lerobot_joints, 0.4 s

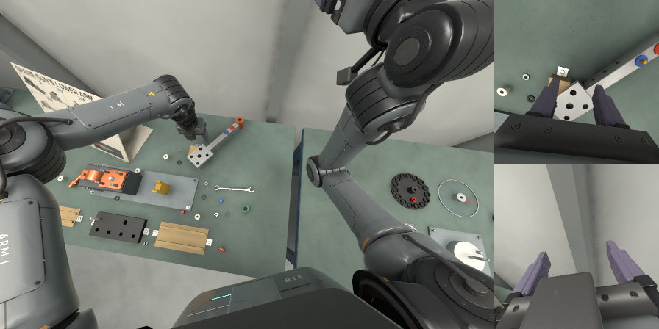R joints 44 5 -5 135 8 -98 -1, 538 -240 568, 99 0 -14, 0 -100 0, 94. L joints 100 14 -125 77 -58 14 -41, 574 120 92, 5 -1 -100, -26 -96 0, 54. Torso joints 477. Base. Camera 211 -11 722, 30 -7 -95, -21 -98 0
{"right_j1.pos": 44.2, "right_j2.pos": 5.1, "right_j3.pos": -4.8, "right_j4.pos": 135.5, "right_j5.pos": 7.6, "right_j6.pos": -97.6, "right_j7.pos": -0.6, "right_grip.pos": 100, "left_j1.pos": 100.1, "left_j2.pos": 14.2, "left_j3.pos": -125.0, "left_j4.pos": 76.9, "left_j5.pos": -58.4, "left_j6.pos": 14.4, "left_j7.pos": -40.8, "left_grip.pos": 58, "t1.pos": 477.3, "forward.pos": 0.0, "left.pos": 0.0, "turn_left.pos": 0.0}

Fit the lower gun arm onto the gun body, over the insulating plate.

{"right_j1.pos": 44.4, "right_j2.pos": 5.1, "right_j3.pos": -4.8, "right_j4.pos": 135.4, "right_j5.pos": 7.6, "right_j6.pos": -97.8, "right_j7.pos": -0.7, "right_grip.pos": 100, "left_j1.pos": 100.4, "left_j2.pos": 0.9, "left_j3.pos": -128.4, "left_j4.pos": 66.4, "left_j5.pos": -57.9, "left_j6.pos": 24.0, "left_j7.pos": -73.3, "left_grip.pos": 70, "t1.pos": 476.5, "forward.pos": 0.1, "left.pos": 0.1, "turn_left.pos": 0.0}
